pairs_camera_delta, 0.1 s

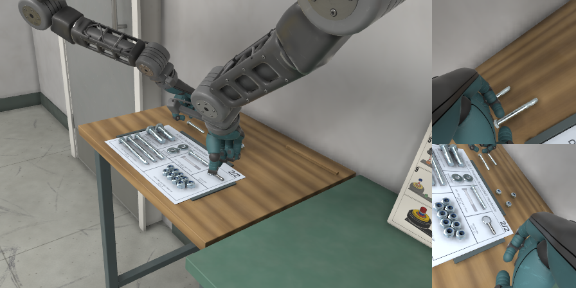R 4 57 912, -9 92 37, 30 -33 89, 6, tips 17 32 107, 18 62 108, 6 43 74, -10 40 66. L -89 -72 1295, -6 89 46, -77 25 -58, 6, tips 17 -32 107, 18 -62 108, 6 -43 74, -10 -40 66. Base. Camera 568, 5 -89 -46

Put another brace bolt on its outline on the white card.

R: position x=-1 y=+0 z=+1 rotation rx=+0.1 ry=+0.0 rz=+0.0 thumb thumb_x=+0 thumb_y=+0 thumb_z=+0 index index_x=+0 index_y=+0 index_z=+0 middle middle_x=+0 middle_y=+0 middle_z=+0 ring ring_x=+0 ring_y=+1 ring_z=+0 | L: position x=+5 y=+3 z=-5 grip=+1 thumb thumb_x=+1 thumb_y=+0 thumb_z=-1 index index_x=+0 index_y=+0 index_z=-1 middle middle_x=+0 middle_y=+0 middle_z=+0 ring ring_x=+0 ring_y=+0 ring_z=+0 | base forward=+0 left=+0 turn_left=+0.0
